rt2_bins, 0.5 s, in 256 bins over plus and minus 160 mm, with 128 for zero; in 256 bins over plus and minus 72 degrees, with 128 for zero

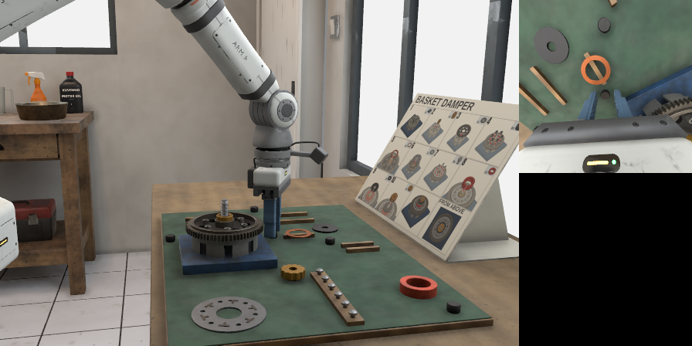R 566 352 851, 0 -1 -100, -26 -97 1, 31. Base. Camera 522 -593 1155, 2 98 -21, 100 -2 0

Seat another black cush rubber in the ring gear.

0 128 128 127 128 128 128 254 128 128 128
